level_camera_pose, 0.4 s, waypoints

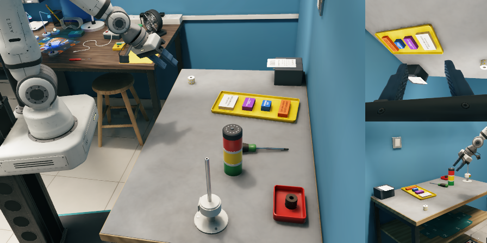R -96 510 1090, 60 78 17, -69 39 61, 51. Camera 748, -5 57 82, 100 9 0
R476627522560578517431539561051

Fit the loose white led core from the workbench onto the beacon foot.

R480647553555577531430522568056
